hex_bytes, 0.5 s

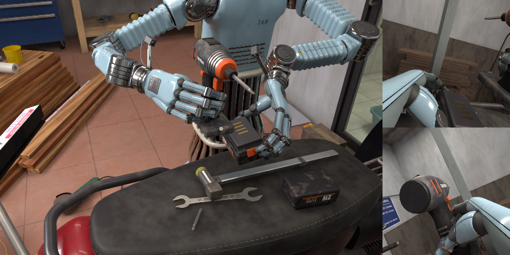R 51 353 652, 91 37 20, 30 -24 -92, 35, tips 16 64 128, 24 115 128, 6 115 127, -11 116 123, -27 114 106. L 142 463 668, -77 59 -22, -31 -5 95, 107, tips 18 -29 127, 25 -153 127, 6 -151 127, -12 -152 123, -27 -148 107. Camera 598, 0 55 83, 100 0 0

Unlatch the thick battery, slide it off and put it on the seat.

78584F75576950D562D1680080080080080080080080080080080080080080080066A6EB4F182B36580C25F800800800800800800800800800800800800800800800
